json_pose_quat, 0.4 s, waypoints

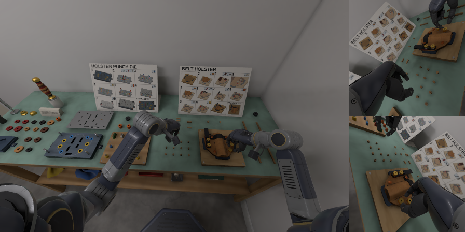R 433 -260 71, 0 0 -100, 79 61 0, 9, tips 15 29 124, 15 63 125, 6 43 73, -10 40 65, -21 39 59. L 452 29 102, -1 1 -100, -81 58 1, 12, tips 15 -28 124, 15 -65 125, 6 -43 74, -10 -40 67, -21 -39 60. Base. Head 3 48. Camera 111 3 640, 67 4 -74, 5 -100 0
{"right": {"position": [0.433, -0.260, 0.071], "rotation": [0.001, 0.441, 0.897, 0.001], "gripper": 0.009, "thumb": [0.015, 0.029, 0.124], "index": [0.015, 0.063, 0.125], "middle": [0.006, 0.043, 0.073], "ring": [-0.010, 0.040, 0.065], "little": [-0.021, 0.039, 0.059]}, "left": {"position": [0.452, 0.029, 0.102], "rotation": [0.002, 0.456, -0.890, -0.005], "gripper": 0.012, "thumb": [0.015, -0.028, 0.124], "index": [0.015, -0.065, 0.125], "middle": [0.006, -0.043, 0.074], "ring": [-0.010, -0.040, 0.067], "little": [-0.021, -0.039, 0.060]}, "base": [0.000, 0.000, 0.000], "head": [0.052, 0.838]}

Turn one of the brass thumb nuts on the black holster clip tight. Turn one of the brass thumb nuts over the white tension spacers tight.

{"right": {"gripper": 0.011, "thumb": [0.015, 0.027, 0.124], "index": [0.015, 0.065, 0.125], "middle": [0.006, 0.043, 0.075], "ring": [-0.010, 0.040, 0.066], "little": [-0.020, 0.039, 0.059]}, "left": {"position": [0.481, -0.127, 0.076], "rotation": [0.000, 0.377, -0.926, 0.000], "gripper": 0.011, "thumb": [0.014, -0.028, 0.124], "index": [0.016, -0.066, 0.126], "middle": [0.005, -0.043, 0.074]}, "head": [0.054, 0.838]}
